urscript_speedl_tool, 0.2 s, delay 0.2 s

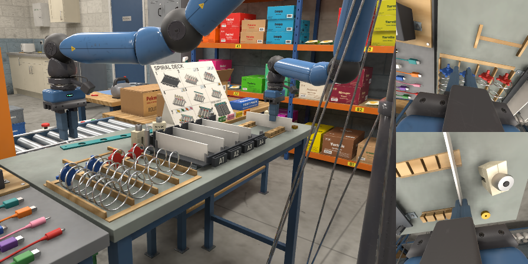R 325 321 1378, 1 100 0, 63 0 78, 4. L -346 248 856, 0 100 0, 63 0 78, 17. Base. Camera 1219, 0 27 96, 100 -1 0

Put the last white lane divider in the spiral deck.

speedl(in_tool([0.001, 0.000, -0.074, 0.00, 0.00, 0.00]), a=5) # right
rq_move(255) # right
speedl(in_tool([0.000, 0.000, 0.000, 0.00, 0.00, 0.00]), a=5) # left
rq_move(209) # left
set_base([0.000, 0.000, 0.00])
